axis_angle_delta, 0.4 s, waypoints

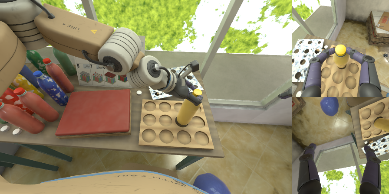R 331 -405 1127, 14 -5 -99, 29 96 0, 126, tips 0 -74 146, 0 74 147. L 390 -124 1052, 35 -73 -59, -90 -43 -1, 25, tips 0 22 145, 0 -20 146. Base. Head 9 53. Camera 93 9 1389, 59 10 -80, 16 -99 0

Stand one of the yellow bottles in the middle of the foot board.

right position: 0.0 0.0 0.0; thumb: 0.0 0.0 0.0; index: 0.0 0.0 0.0
left position: -0.3 0.1 -0.5; gripper: 1.0; thumb: 0.0 -1.3 -0.5; index: 0.0 2.0 -0.7
base: 0.0 0.0 0.0
